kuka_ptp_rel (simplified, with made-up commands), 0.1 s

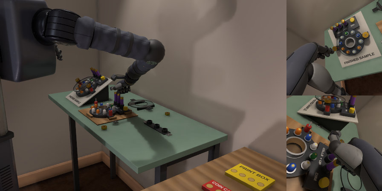R joints 71 39 -102 85 94 -20 -23, 570 -89 82, 9 14 -99, 50 85 17, 0, tips 55 91 68, 20 42 64, 5 41 62, -10 38 58, -24 37 54. L joints 40 81 -39 129 63 -65 38, 460 315 274, 1 0 -100, -99 17 -1, 96, tips 15 12 123, 21 -106 124, 4 -106 125, -13 -107 122, -28 -104 102. Torso joints 781. Base. Camera -576 -920 526, 82 49 -29, 52 -85 1

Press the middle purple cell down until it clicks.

R: PTP_REL {A1 0.29, A2 -1.10, A3 -0.39, A4 0.45, A5 -9.48, A6 0.04, A7 11.78}
L: PTP_REL {A1 0.01, A2 0.12, A3 0.04, A4 0.26, A5 -0.04, A6 -0.05, A7 0.19}
